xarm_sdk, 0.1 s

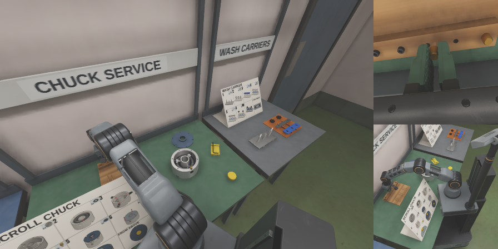R 634 -125 69, 0 -1 -100, 45 89 -1, 10. Base. Head -59 41. Camera -16 94 765, 39 -65 -65, -86 -51 0
arm.set_servo_cartesian([633.7, -125.3, 68.8, -179.5, 0.3, 153.0])
arm.set_gripper_position(94)
base.move(0.0, 0.0, 0.0)
head.move(-59.3, 40.8)

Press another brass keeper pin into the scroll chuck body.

arm.set_servo_cartesian([589.8, -157.2, 79.1, -179.5, 0.1, 152.9])
arm.set_gripper_position(0)
